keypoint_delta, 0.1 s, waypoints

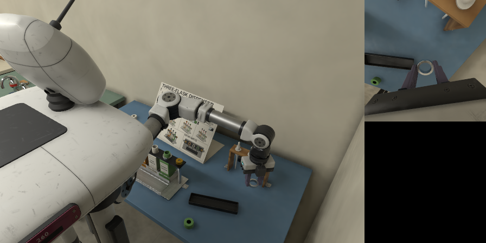R 269 733 666, 1 100 1, 99 -1 10, 38. Base. Camera 852, -1 56 83, 100 1 0

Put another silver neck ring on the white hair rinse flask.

R385471554507499500487500498 B500500500
